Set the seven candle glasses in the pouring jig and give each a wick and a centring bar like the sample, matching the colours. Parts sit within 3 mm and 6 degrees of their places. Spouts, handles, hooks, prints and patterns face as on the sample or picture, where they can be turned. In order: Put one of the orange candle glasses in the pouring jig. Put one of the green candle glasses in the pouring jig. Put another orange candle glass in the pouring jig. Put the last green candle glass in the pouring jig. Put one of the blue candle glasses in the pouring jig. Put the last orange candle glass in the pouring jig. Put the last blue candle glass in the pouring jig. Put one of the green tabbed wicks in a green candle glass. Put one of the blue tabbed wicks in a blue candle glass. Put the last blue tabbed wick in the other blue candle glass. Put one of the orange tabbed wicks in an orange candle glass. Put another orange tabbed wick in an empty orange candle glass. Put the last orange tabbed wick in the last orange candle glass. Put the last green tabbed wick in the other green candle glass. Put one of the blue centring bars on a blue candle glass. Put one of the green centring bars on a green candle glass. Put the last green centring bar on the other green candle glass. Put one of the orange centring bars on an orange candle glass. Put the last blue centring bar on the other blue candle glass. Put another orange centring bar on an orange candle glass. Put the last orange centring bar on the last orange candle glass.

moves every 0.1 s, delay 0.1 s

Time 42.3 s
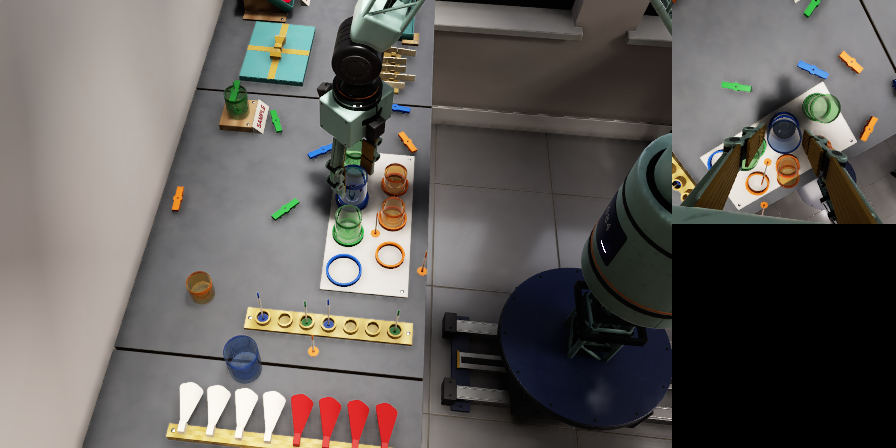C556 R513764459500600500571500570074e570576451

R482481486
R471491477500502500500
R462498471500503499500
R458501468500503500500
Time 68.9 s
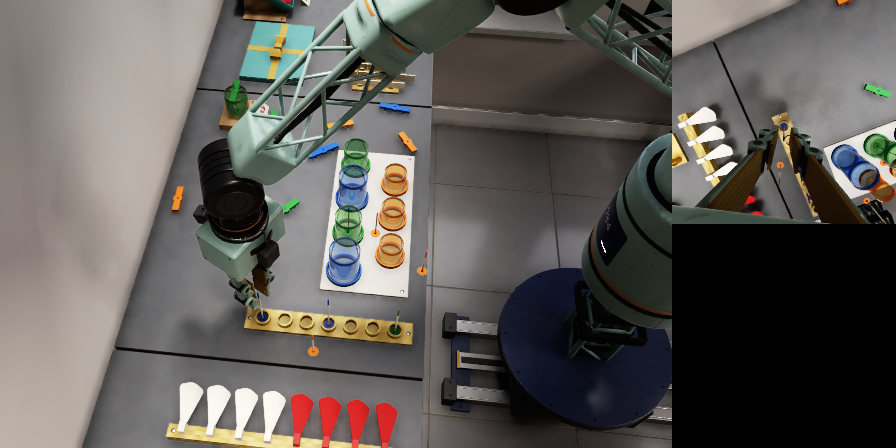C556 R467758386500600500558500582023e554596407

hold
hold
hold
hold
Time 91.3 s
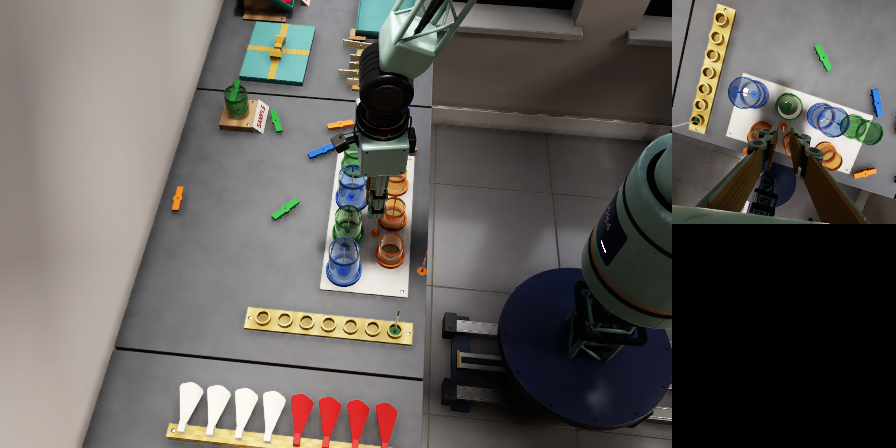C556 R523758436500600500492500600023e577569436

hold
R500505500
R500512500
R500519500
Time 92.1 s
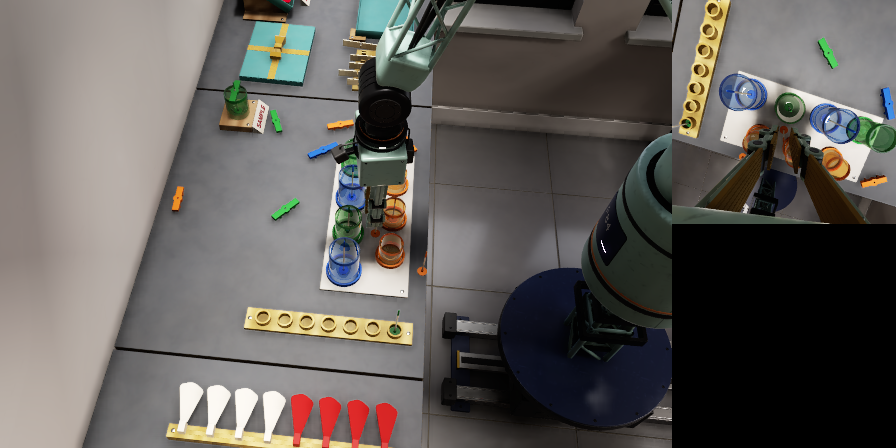C556 R523766436500600500492500600023e571574437

hold
R500500500
R500500500500500500477
hold
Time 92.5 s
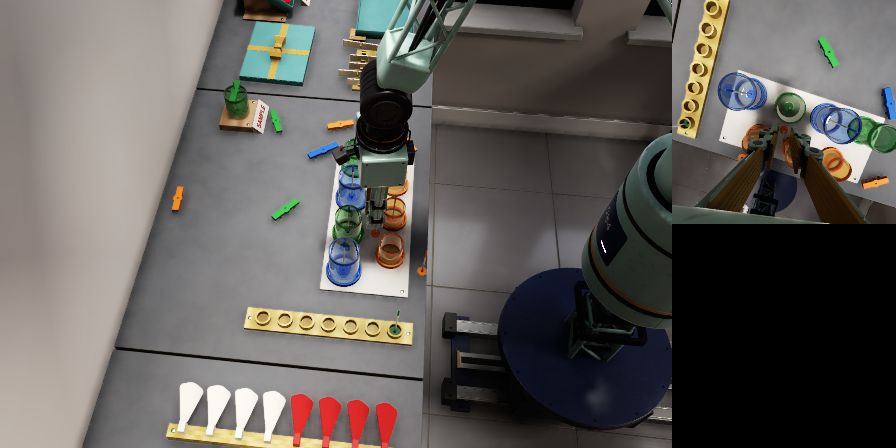C556 R523767436500600500492500600023e571574437

R500500500
hold
hold
hold
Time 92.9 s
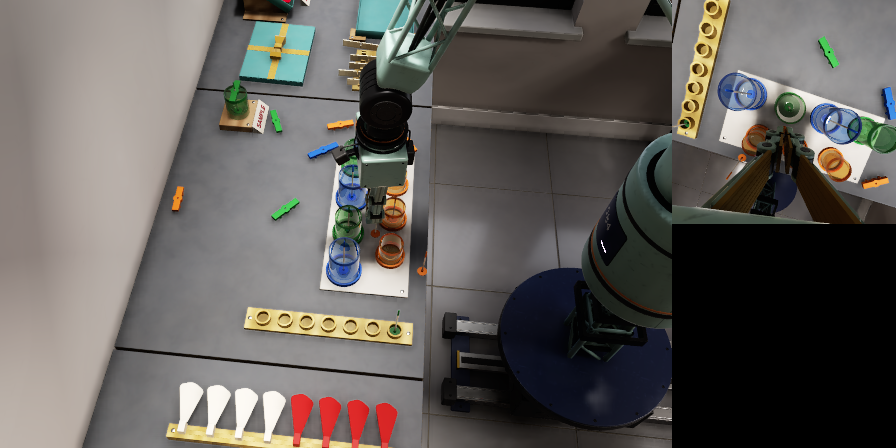C556 R523767436500600500492500600002e571574437

hold
hold
R500494500
R500487500
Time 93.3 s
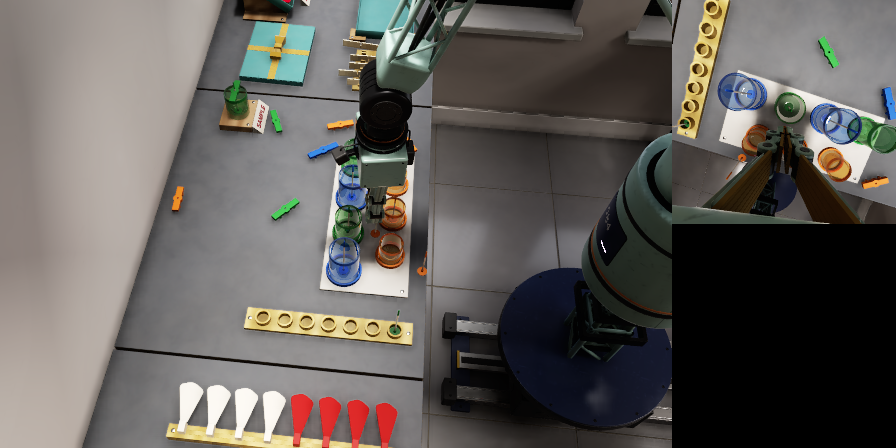C556 R523766436500600500492500600001e571574437

R501475501
R501466503
R504457509
R505456515
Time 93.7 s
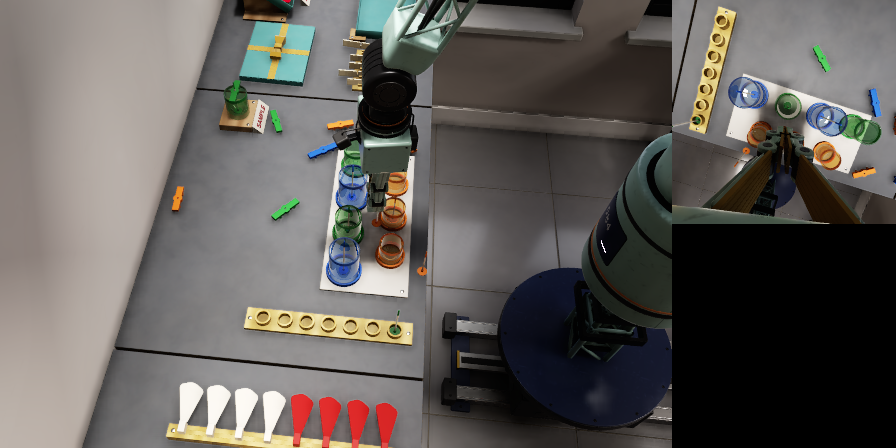C556 R524752438499600500492500600001e582565438

R508464523
R511476530
R513492538
R515504543
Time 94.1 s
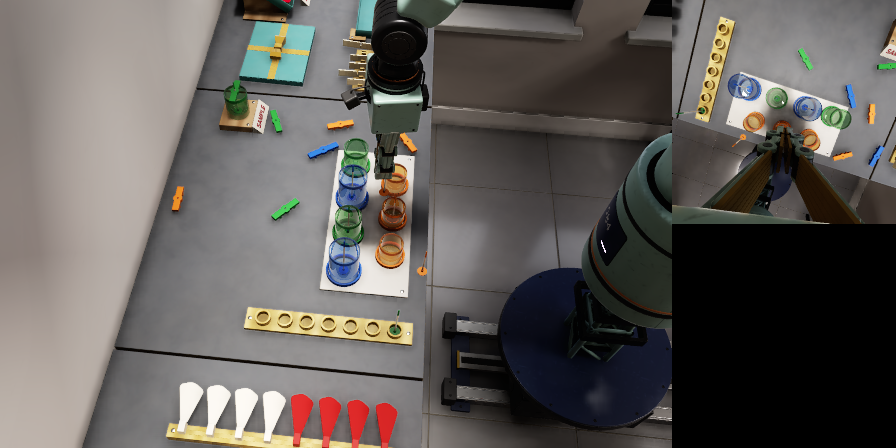C556 R528741450499600499492501600001e593558445

R515514543
R515518539
R511519530
R508517520
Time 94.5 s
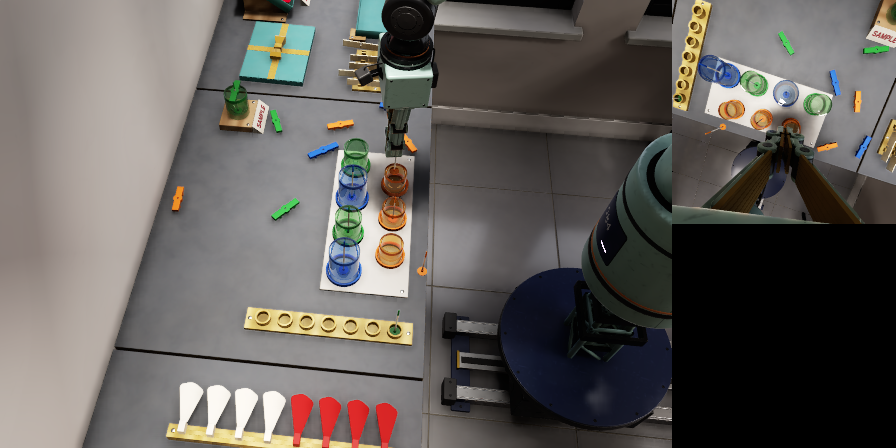C556 R534747465500600498492502600001e592560454

R504512510
R501507503
hold
hold
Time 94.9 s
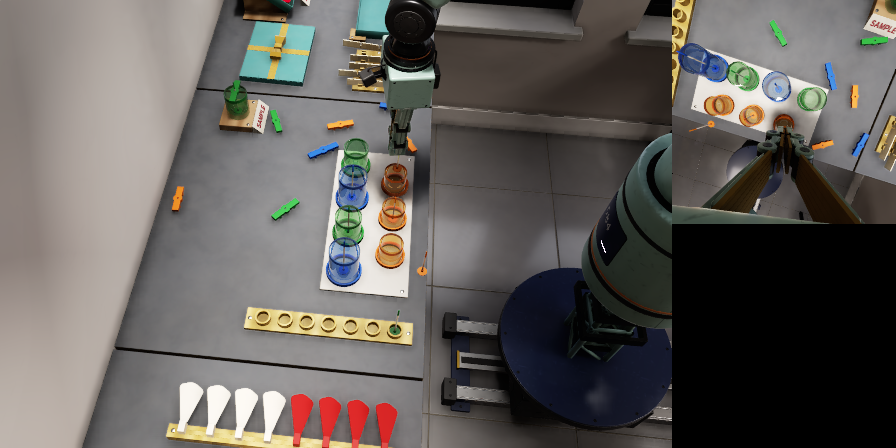C556 R535751469500600499492501600001e589562457

hold
R500505500
R500511500
R500520500
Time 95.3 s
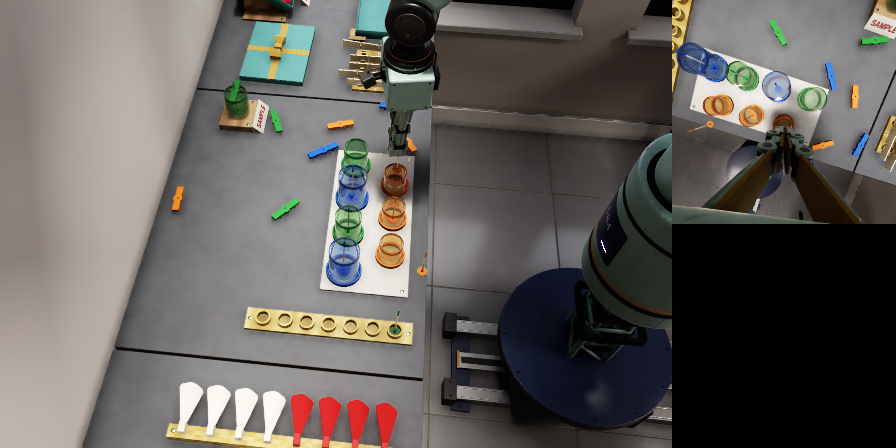C556 R535753468500600500492500600001e588563457

R501526500
R500527500
R500522500
R500513500
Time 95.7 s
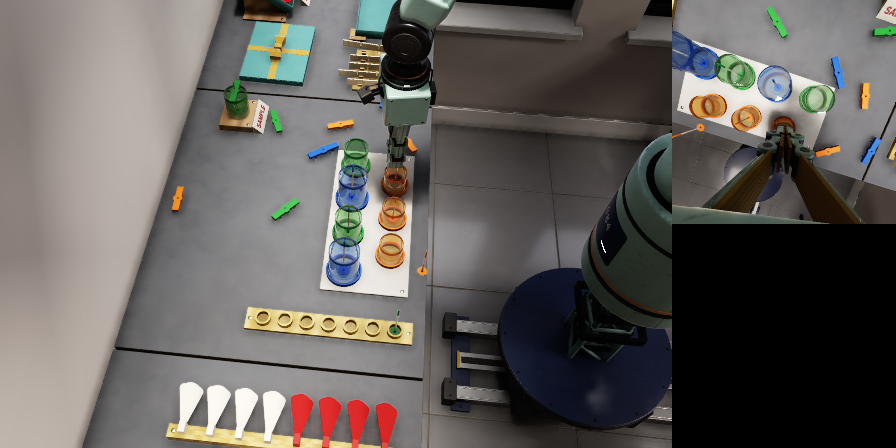C556 R535763468501600499492501600001e580569459

R500506500501500501517
hold
R500500500500500500500
hold
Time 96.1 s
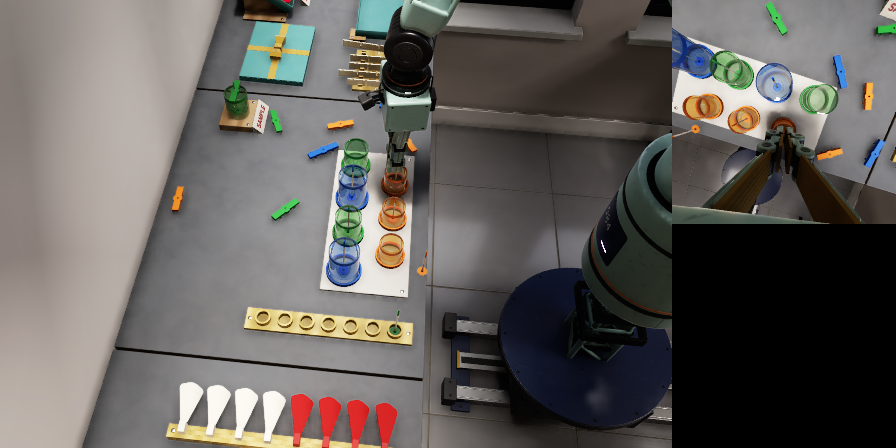C556 R535765468500600500492500600010e577571459

R500501500
hold
hold
hold
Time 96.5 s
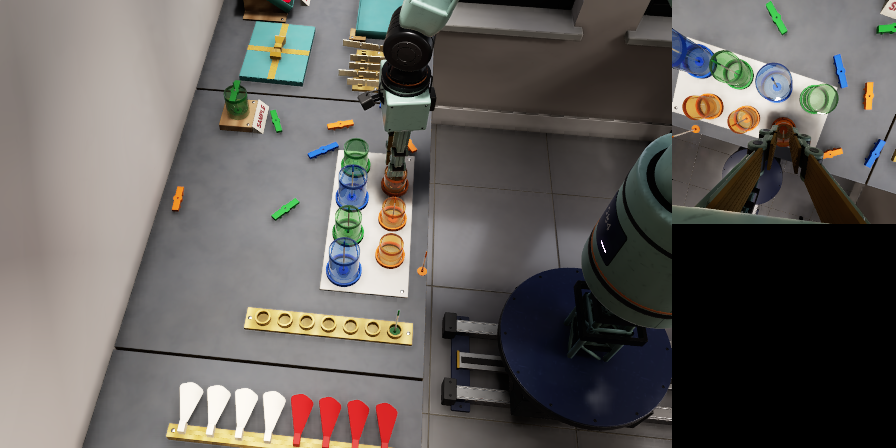C556 R535766469500600500492500600023e577571459

hold
hold
R500493500
R500486499
R502479495
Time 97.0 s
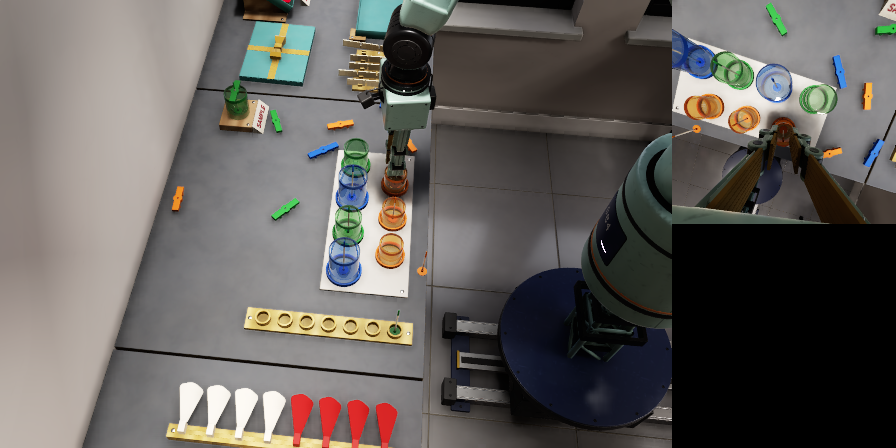C556 R535763468500600500492500600023e579569459

R502478488
R506483473
R509491459
R511498449
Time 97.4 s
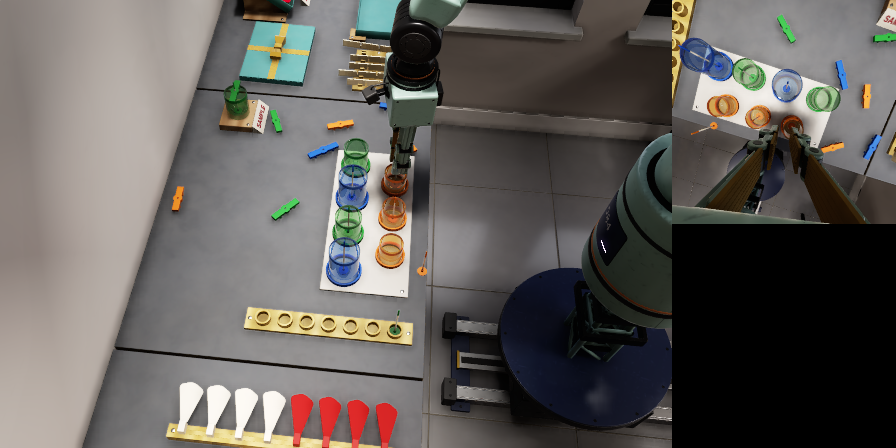C556 R538756458500600500492500600023e586563450

R512501445
R512502444
R513503443
R512505445
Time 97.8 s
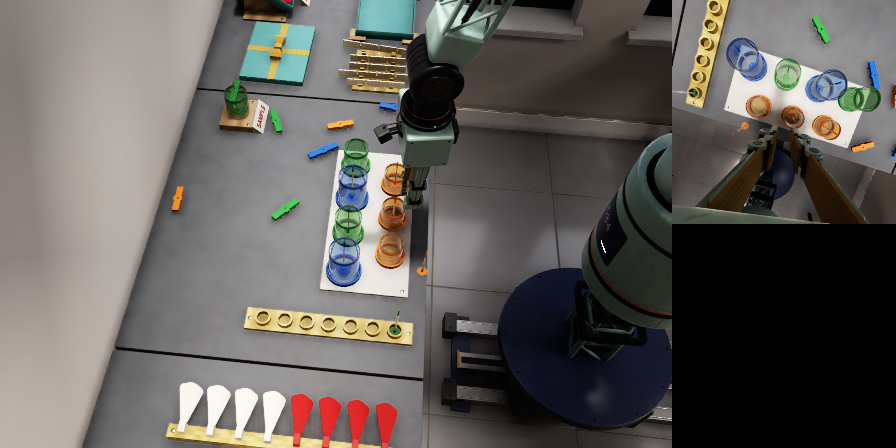C556 R543756434499600502492498600023e587562434

R512506448
R509506457
R507506467
R505506481
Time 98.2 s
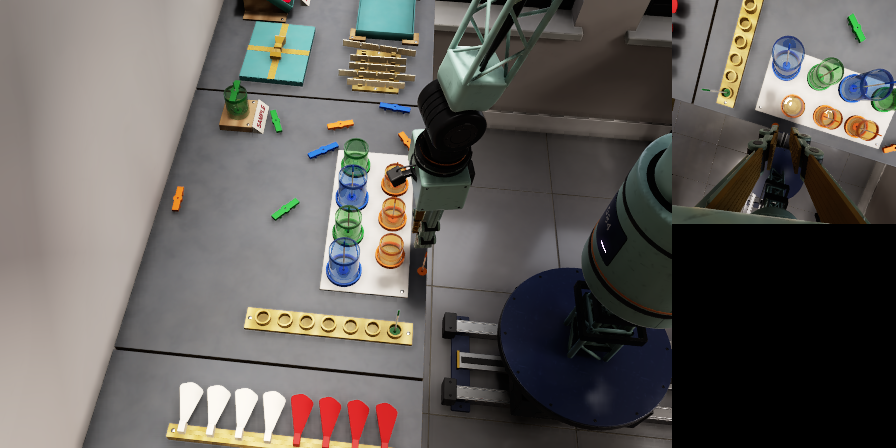C556 R546758417499600502492498600023e587563423

R503504492
R501502498
hold
hold
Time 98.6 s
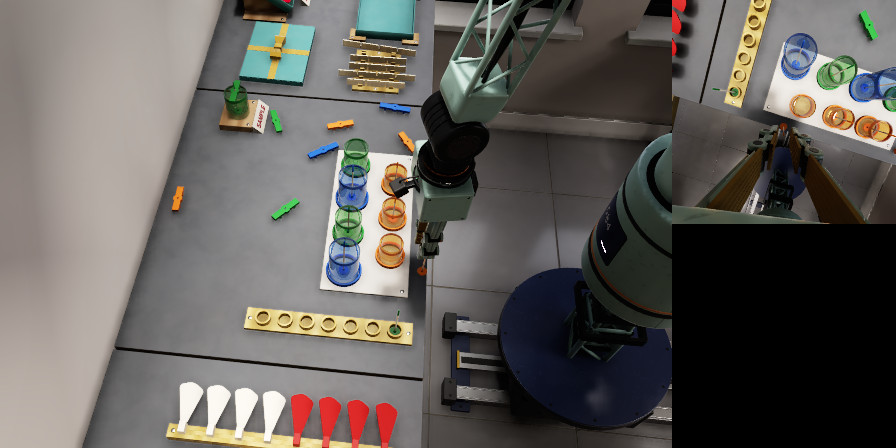C556 R547760414500600500492500600023e586564420

hold
R500505500
R499511500
R499518500
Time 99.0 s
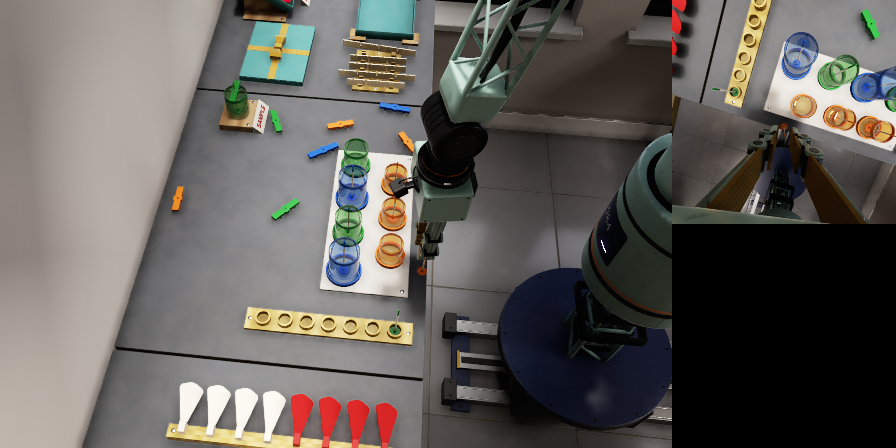C556 R547762414500600500492500600023e583565420

R500520500
R500515500
R500508500
hold
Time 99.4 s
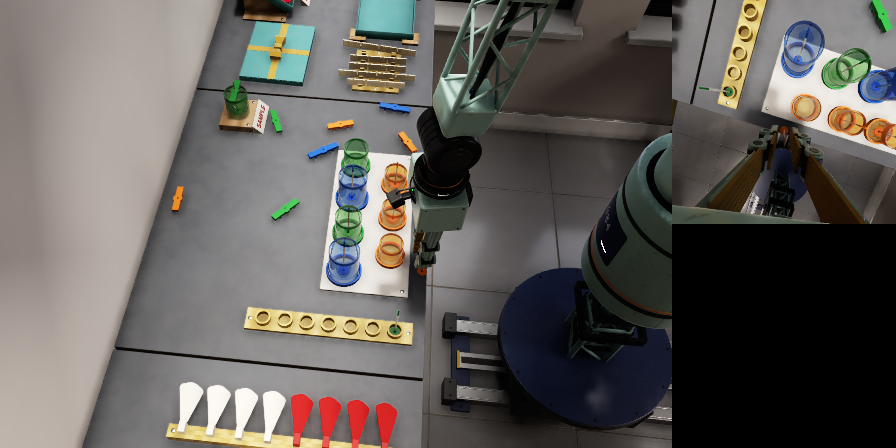C556 R547768414500600500492500600023e578569419

hold
hold
R500500500500500500477
hold
hold
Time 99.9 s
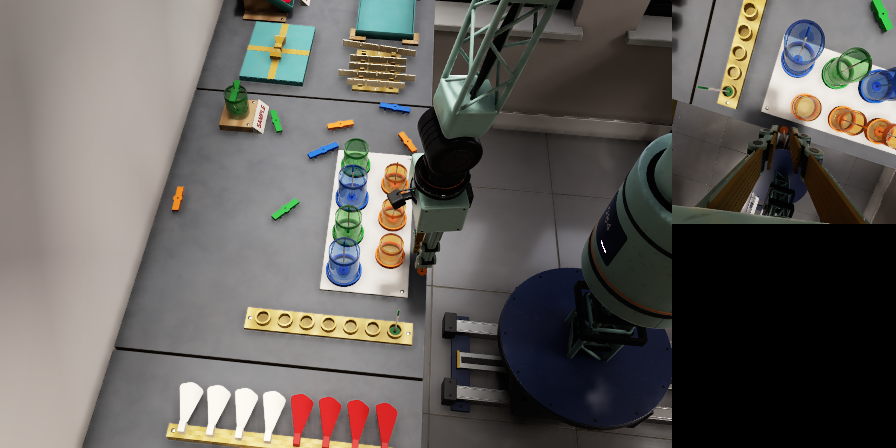C556 R547768414500600500492500600021e577570419

hold
hold
hold
hold
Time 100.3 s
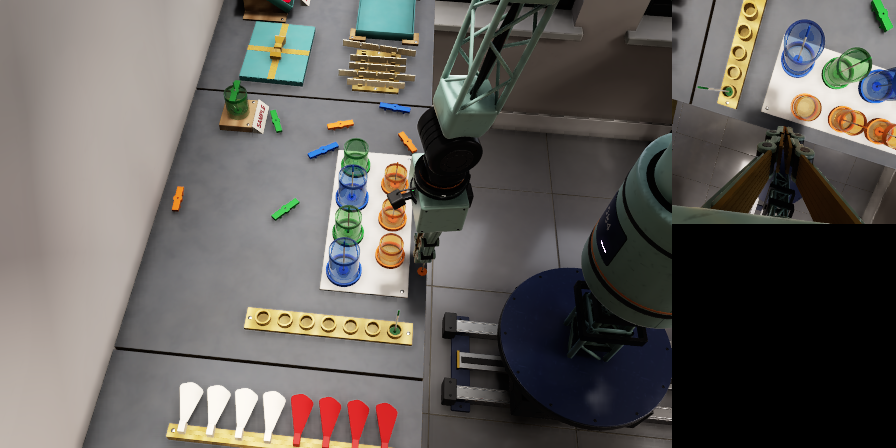C556 R547768414500600500492500600002e577570419

hold
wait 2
R500495500
R500488500
R499476500
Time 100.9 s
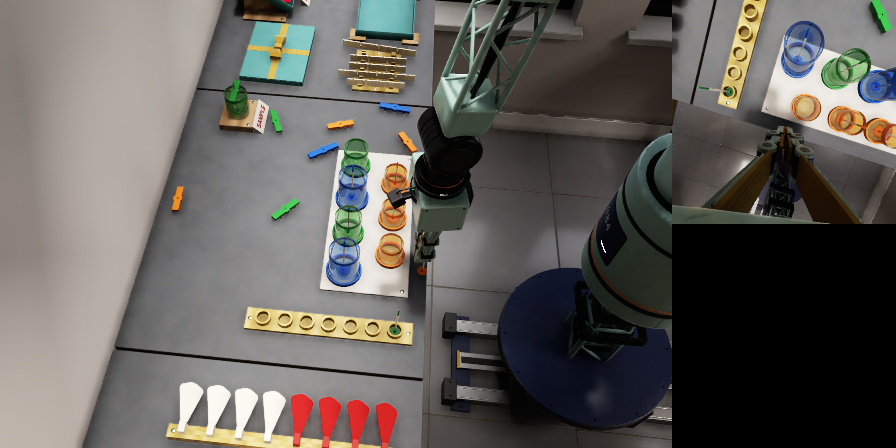C556 R547767414500600500492500600001e578569419

R496468502
R489464506
R482467510
R474479513
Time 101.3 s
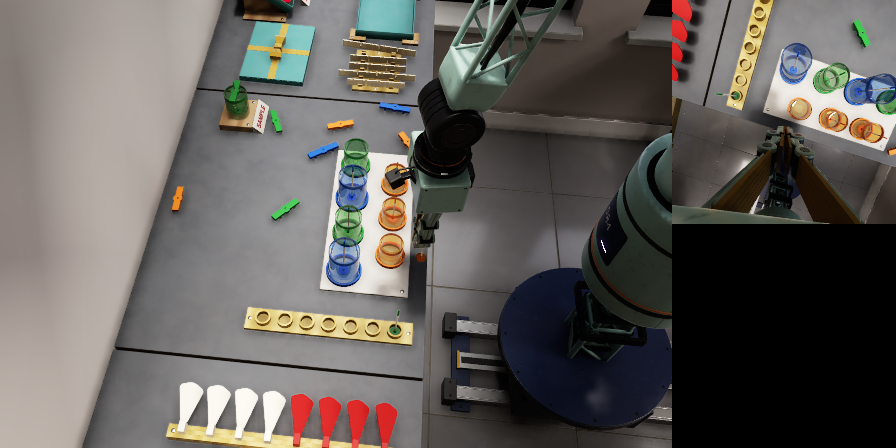C556 R544754415499600500492500600001e589561422

R471491514
R472501514
R478504511
R487505507
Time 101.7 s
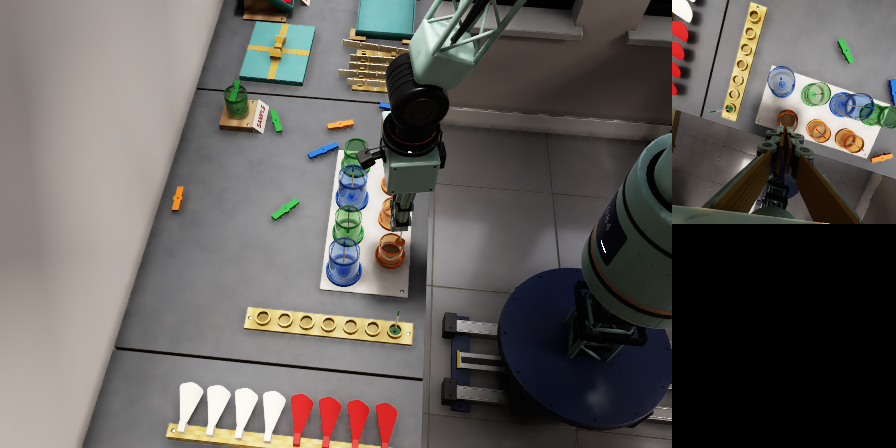C556 R532750421501600499492501600001e587562428

R494504503
R499502501
hold
hold
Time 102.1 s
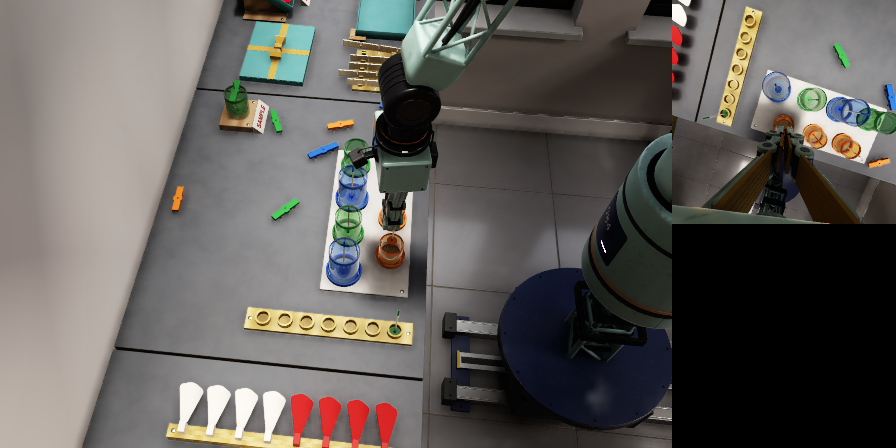C556 R531751422500600500492500600001e586563428

hold
R500505500
R500511500
R500520500
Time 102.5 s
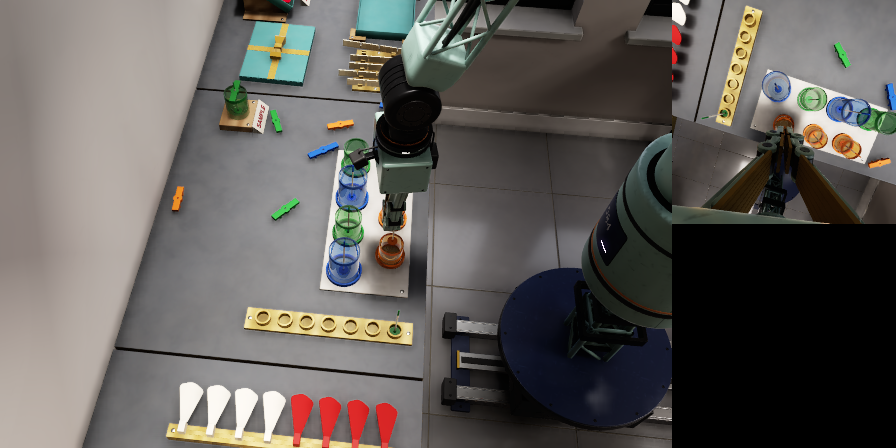C556 R531753422500600500492500600001e585563428

R500526500
R500527500
R500522500
R500513500
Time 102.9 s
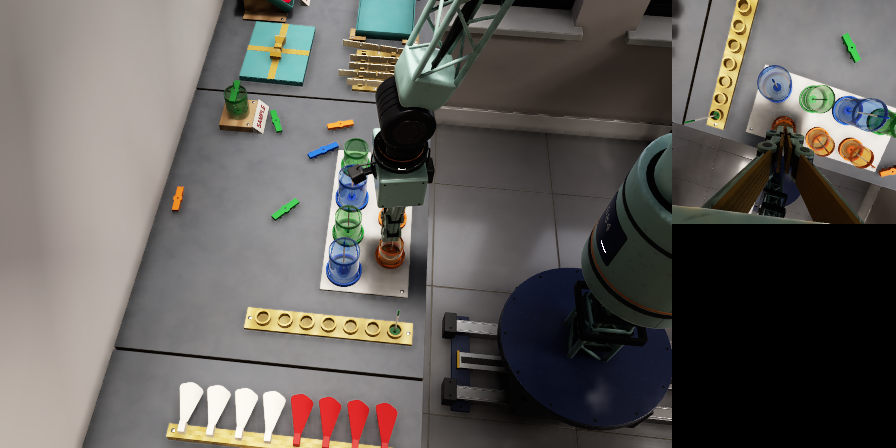C556 R531763422501600500492500600001e577569427

R500506500500500501517
hold
R500500500500500500500
R501501500
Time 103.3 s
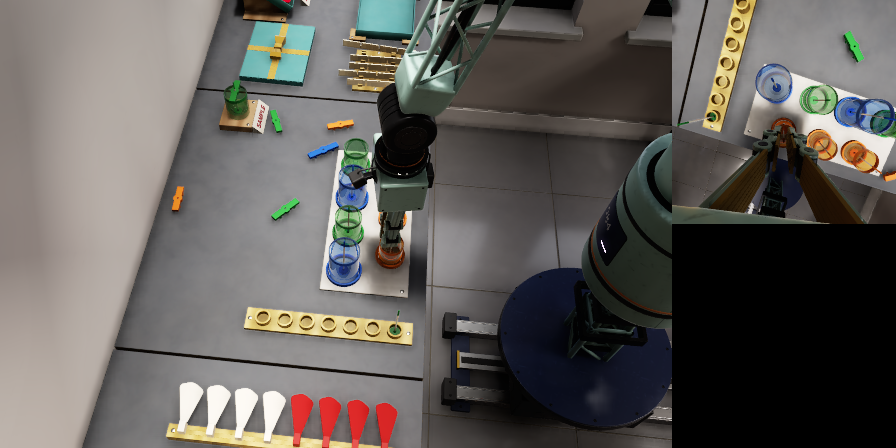C556 R531765422499600500492500600019e575571427

hold
hold
hold
hold
R500493500
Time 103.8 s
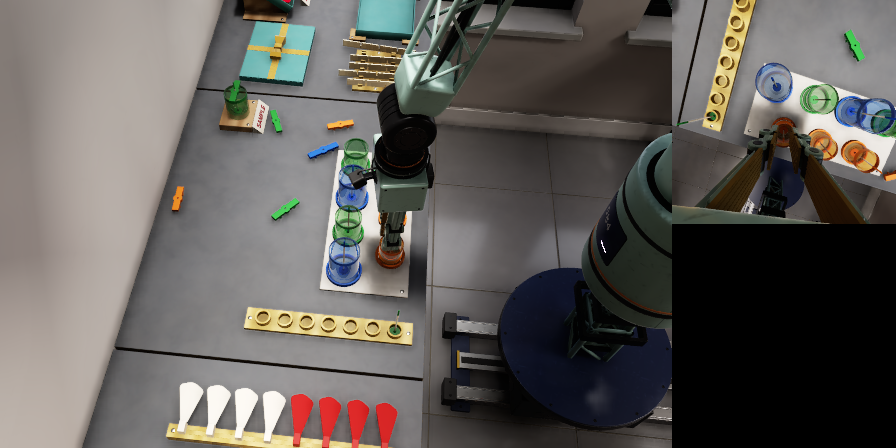C556 R531766422500600500492500600023e575571427

R500486499
R500478495
R500477489
R501480474
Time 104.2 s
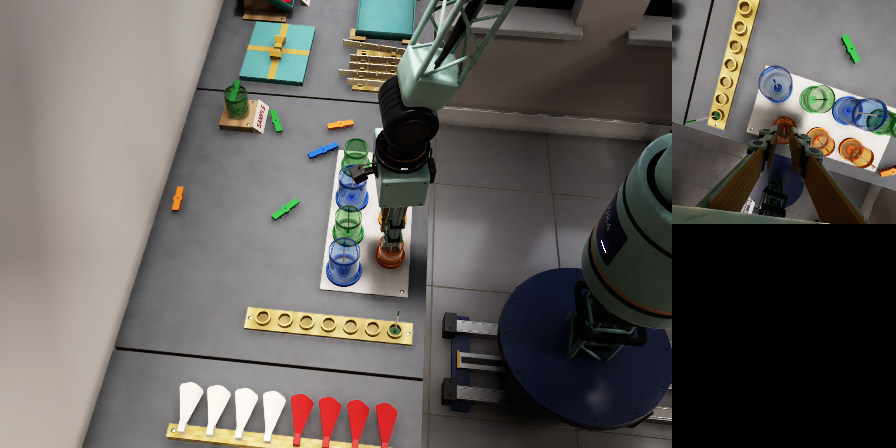C556 R531760421500600500492500600023e579568426

R501487459
R500492448
R501495445
R502498445
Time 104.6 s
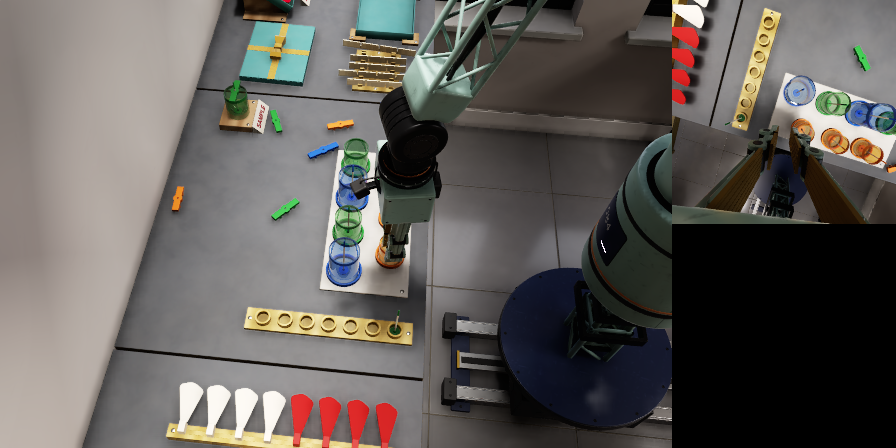C556 R531754406500600501492499600023e585564417

R502500446
R502501456
R501501466
R500502480
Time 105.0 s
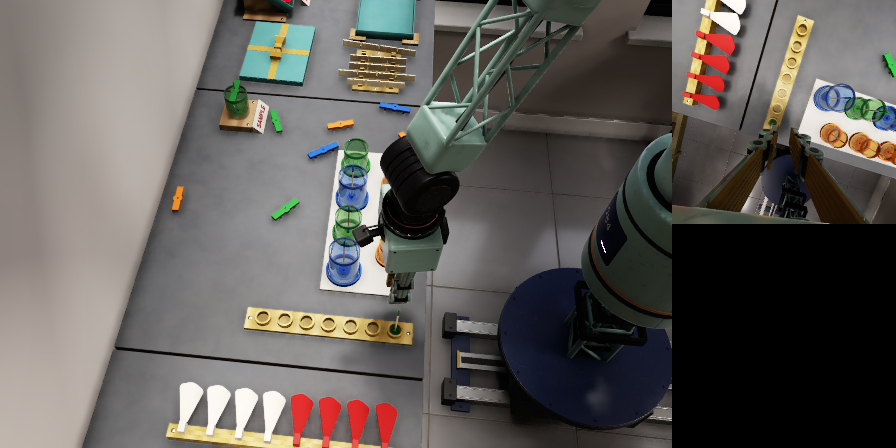C556 R532753384500600502492498600023e587566403

R500502491
R500501498
hold
hold
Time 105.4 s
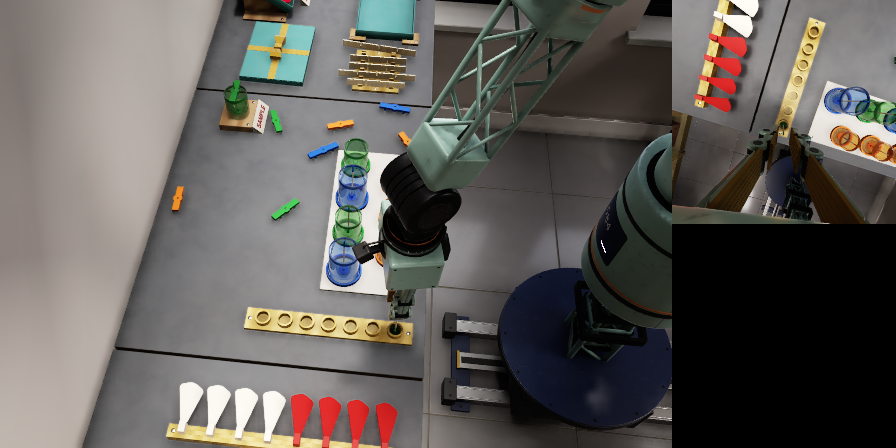C556 R532754379500600501492499600023e587567400

hold
R500506500
R500512499
R500519499
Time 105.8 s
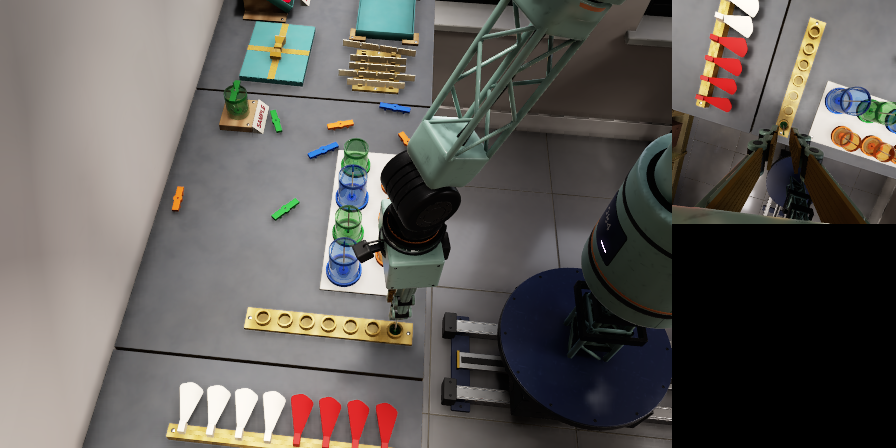C556 R532754379500600500492500600023e586567400

R500520500
R500515500
R500507500
R501501500
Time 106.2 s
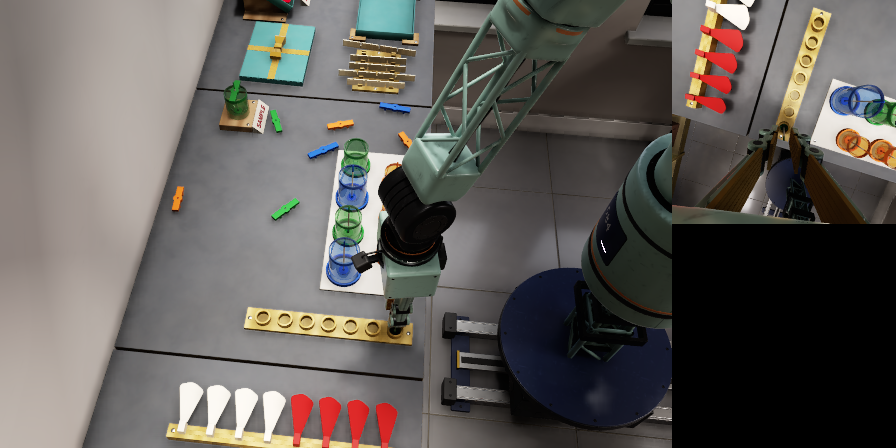C556 R532762379500600500492500600023e581572398

hold
hold
R499500500500500500477
hold
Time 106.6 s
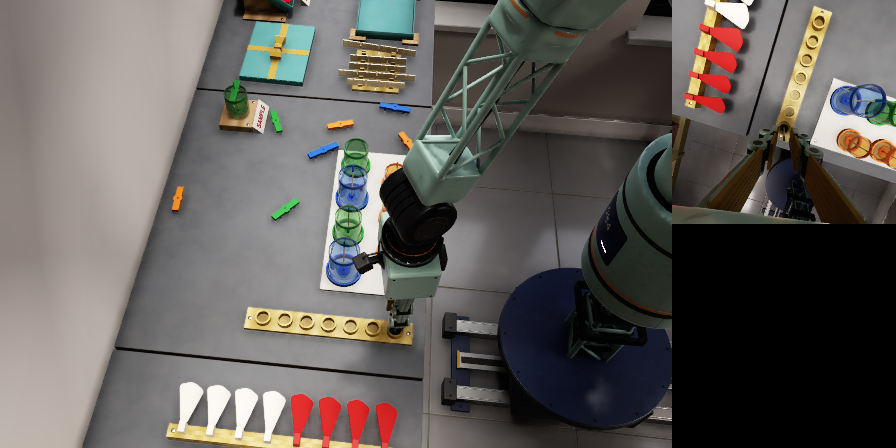C556 R532762379500600500492500600023e581572398

hold
hold
hold
hold
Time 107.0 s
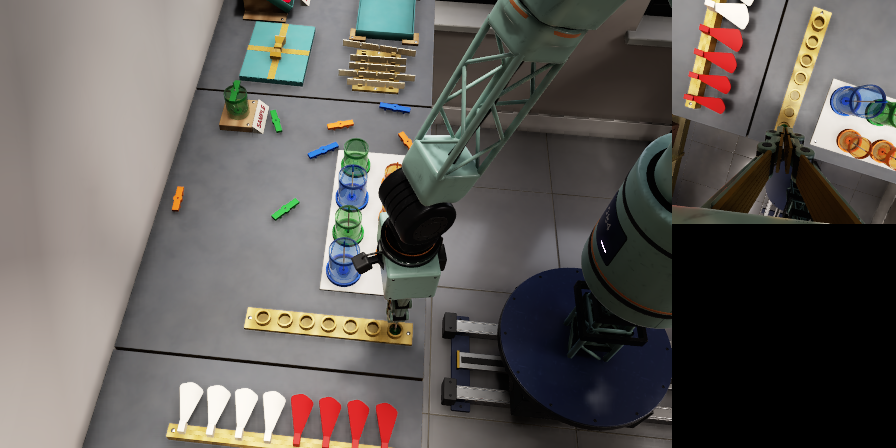C556 R532762379500600500492500600002e581572398

hold
hold
R500494500
R500486501
R500475507
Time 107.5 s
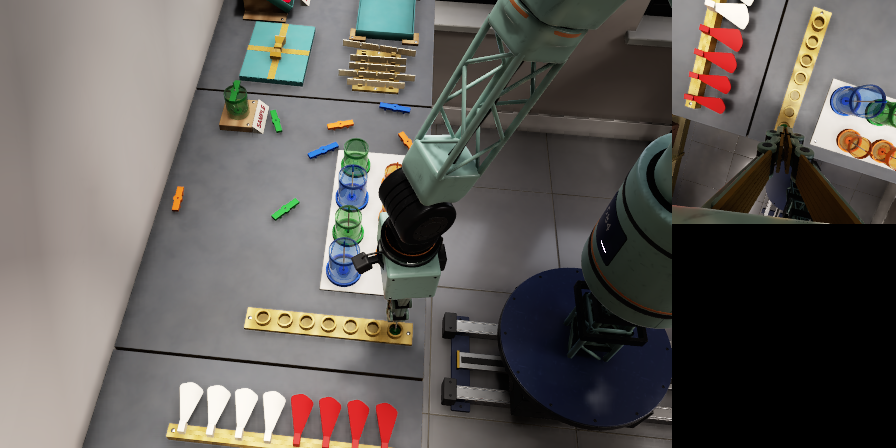C556 R532761379500600500492500600001e583570399

R498469516
R495467530
R492471541
R491477548
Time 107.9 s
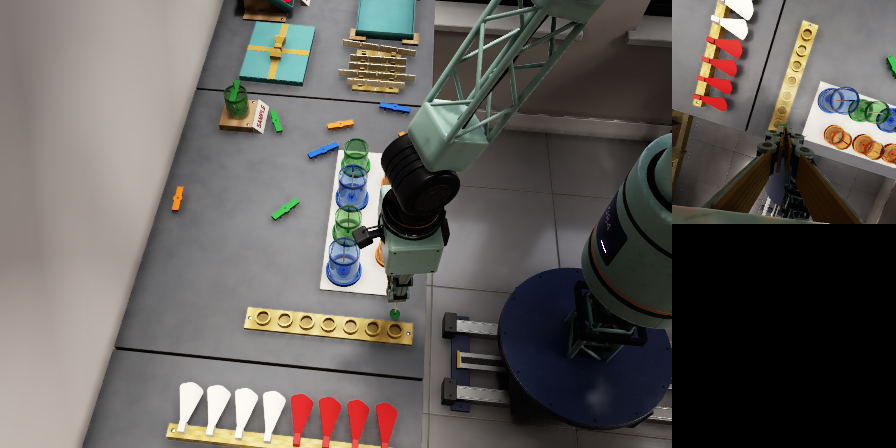C556 R531749385499600499492500600001e589564406

R491480551
R491483552
R491484553
R491486553
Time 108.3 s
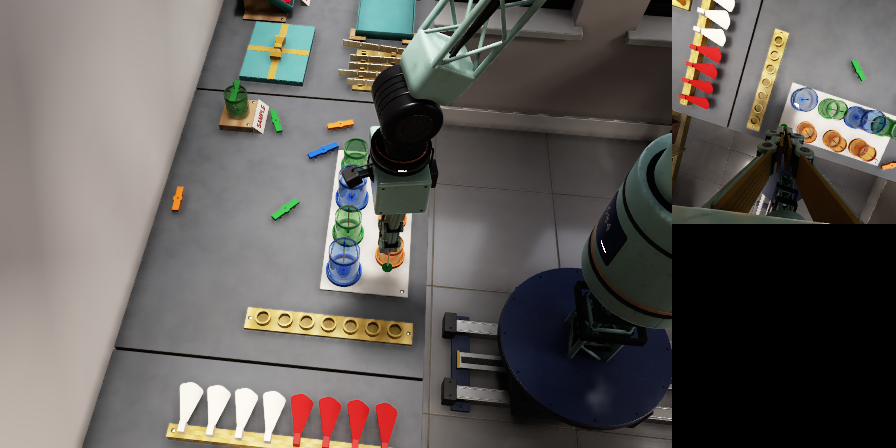C556 R527739409500600498492502600001e594558424

R491487553
R491487554
R490488554
R490490554
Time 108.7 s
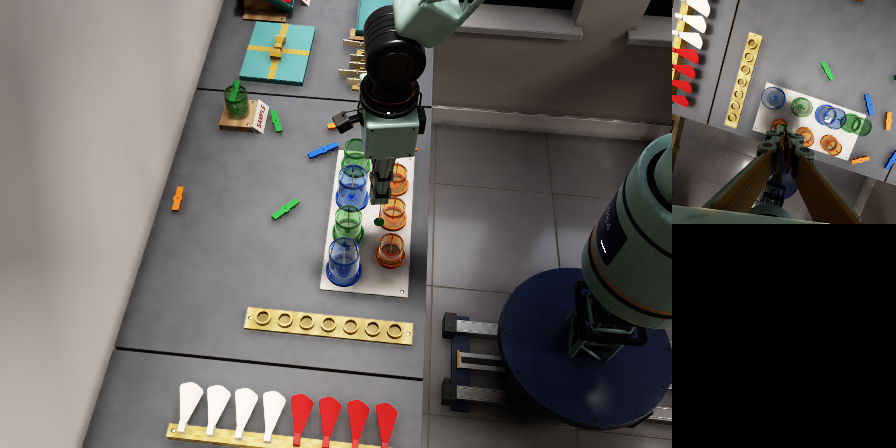C556 R523733431500600498492502600001e596556436

R490491554
R490493555
R491497555
R490503555
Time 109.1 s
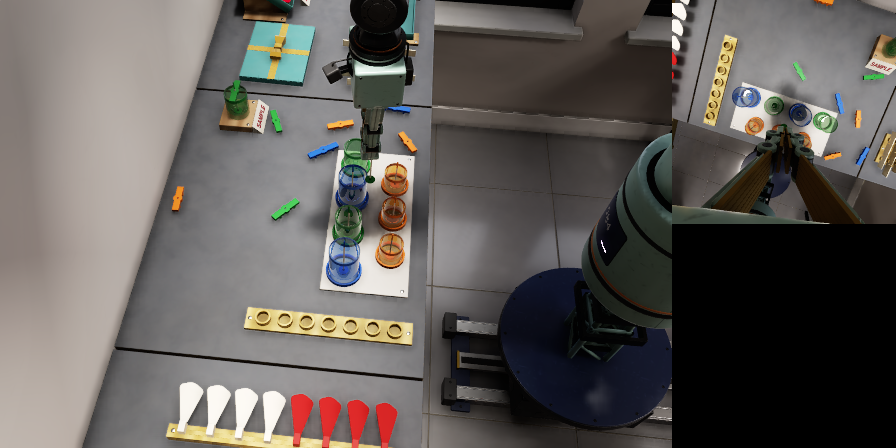C556 R519730451500600498492502600001e596556445

R491509553
R491518550
R492525544
R494527531
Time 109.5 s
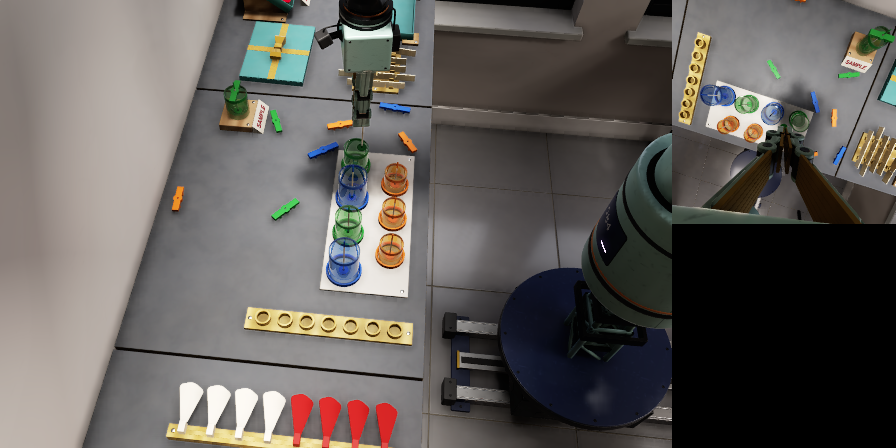C556 R515733473501600498492502600001e591560457

R497525519
R499517508
R499509503
R500503500
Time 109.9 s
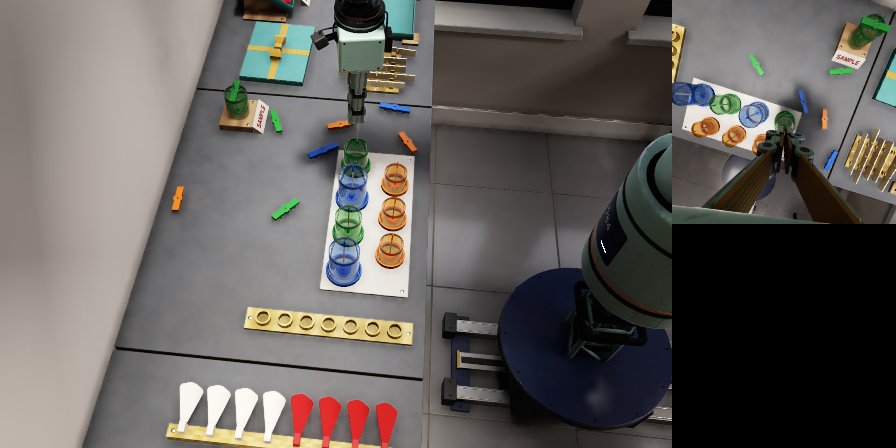C556 R514743482500600499492501600001e585566463

hold
hold
hold
R500504501
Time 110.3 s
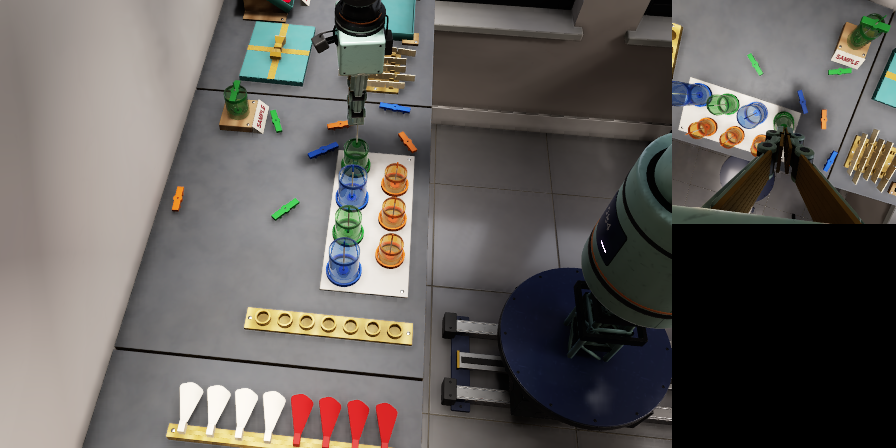C556 R514743482500600500492500600001e584566463

R500509500
R499517500
R500523500
R500528500
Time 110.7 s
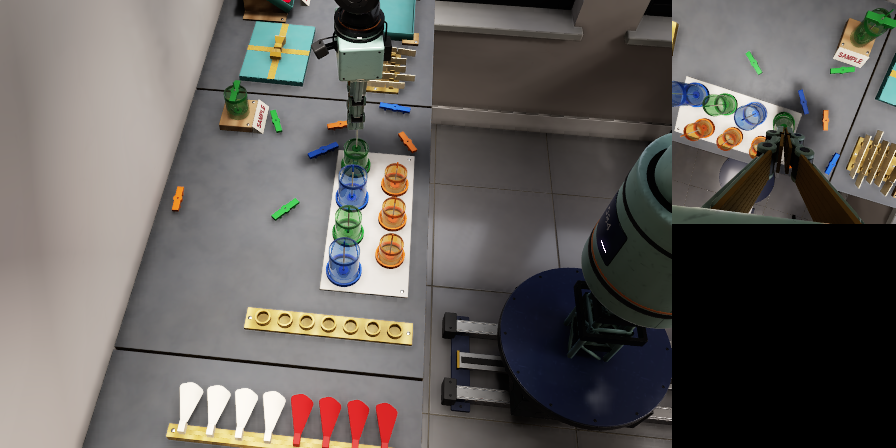C556 R513750482500600500492500600001e580570464

R500528500
R500525500
R500519500
R500511500
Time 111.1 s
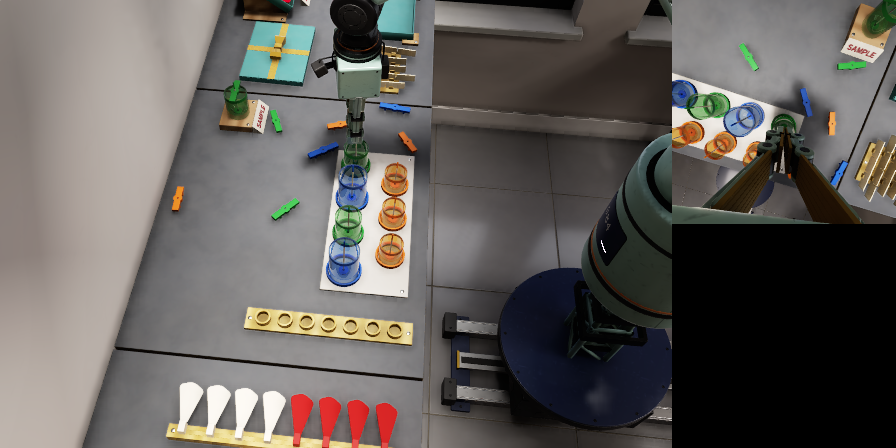C556 R513760482500600500492500600001e574574466

R501505500500500500517
hold
R500501500
hold
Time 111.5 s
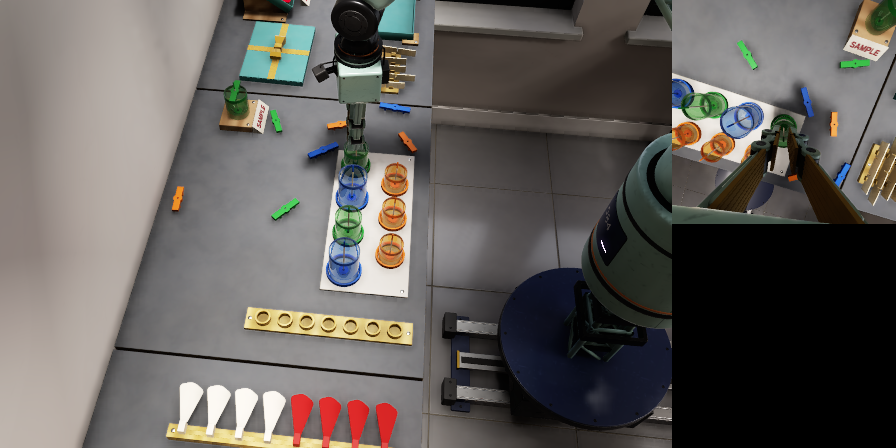C556 R514762482500600500492500600023e573576466

hold
hold
R500493500
R499486500
R496477503500497500500
